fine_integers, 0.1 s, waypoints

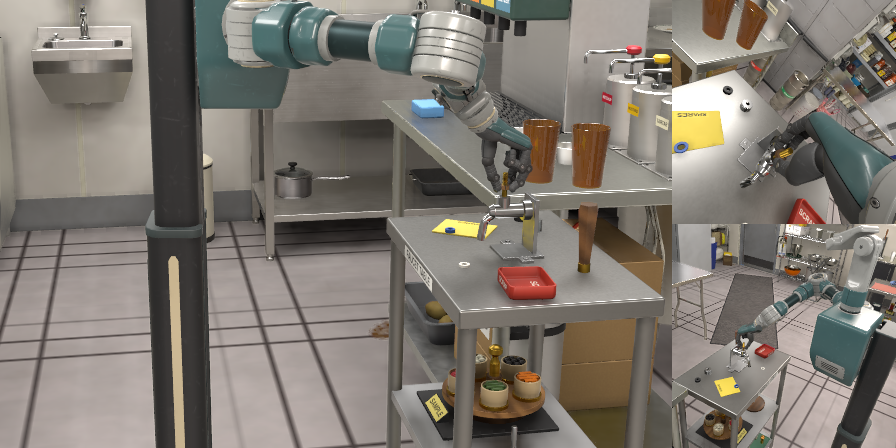R 505 -14 135, 3 1 -100, 94 35 4, 9, tips 16 35 123, 24 58 125, 4 58 125, -10 43 56, -22 42 51. Base. Camera 115 -1923 652, 4 95 -30, 100 -4 1
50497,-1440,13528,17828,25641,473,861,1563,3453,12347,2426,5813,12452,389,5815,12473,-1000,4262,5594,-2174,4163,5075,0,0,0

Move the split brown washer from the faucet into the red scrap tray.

50517,-1434,13750,17927,25546,476,0,1805,6040,11240,2134,4614,11996,480,4482,11790,-1013,4292,5587,-2091,4083,5121,-5,-2,-2
